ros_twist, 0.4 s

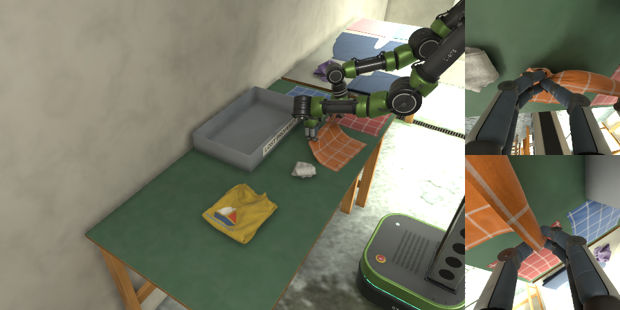R 545 6 96, 25 -34 -91, 88 -30 36, 0, tips 0 -4 146, 12 4 148, -12 4 147. L 545 214 96, -7 -21 -98, 10 -97 20, 0, tips 0 6 145, 12 -5 147, -12 -4 147. Base. Camera 50 1399 1004, 49 -61 -62, -80 -60 -4

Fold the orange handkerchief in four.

right_twist: {linear: {x: 0.010, y: 0.000, z: 0.001}, angular: {x: 0.00, y: 0.00, z: -0.01}}
right_gripper: {position: 0.000}
right_thumb: {thumb_x: 0.000, thumb_y: 0.000, thumb_z: 0.000}
right_index: {index_x: 0.000, index_y: 0.000, index_z: 0.000}
right_middle: {middle_x: 0.000, middle_y: 0.000, middle_z: 0.000}
left_twist: {linear: {x: 0.012, y: 0.000, z: 0.001}, angular: {x: -0.02, y: 0.00, z: -0.02}}
left_gripper: {position: 0.000}
left_thumb: {thumb_x: 0.000, thumb_y: 0.000, thumb_z: 0.000}
left_index: {index_x: 0.000, index_y: 0.000, index_z: 0.000}
left_middle: {middle_x: 0.000, middle_y: 0.000, middle_z: 0.000}
cmd_vel: {linear: {x: 0.000, y: 0.000}, angular: {z: 0.000}}
